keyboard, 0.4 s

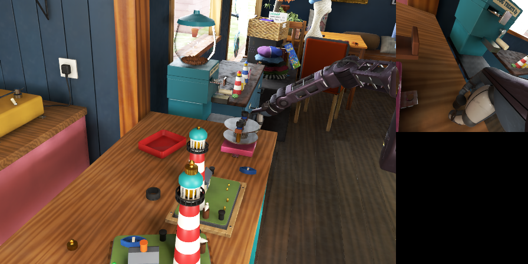R 262 635 1355, -21 97 -12, -48 0 88, 18, tips 12 18 105, 12 61 105, 6 36 62, -8 34 55, -18 33 50. Base. Camera 652, 2 44 90, 100 -5 0

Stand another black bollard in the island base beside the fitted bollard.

> f1 x10 thumb 0 7 0 index 0 -9 0
